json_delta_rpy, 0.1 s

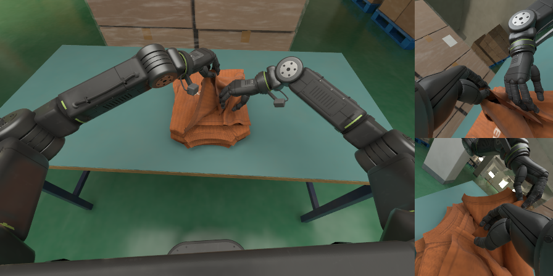R 546 -98 121, 6 33 -94, 16 93 33, 25, tips 12 21 105, 18 58 105, 4 58 105, -10 58 102, -23 59 91. L 587 -45 217, 35 -36 -87, -61 62 -50, 0, tips 15 -41 102, 19 -50 107, 5 -44 105, -11 -40 103, -23 -41 92. Base. Head -3 55. Camera 126 -4 550, 57 -3 -82, -5 -100 0

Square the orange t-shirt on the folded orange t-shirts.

{"right": {"position": {"x": 0.3, "y": -4.2, "z": 3.9}, "rotation": {"roll": 0.4, "pitch": -0.2, "yaw": -0.6}, "grip": 0.31}}
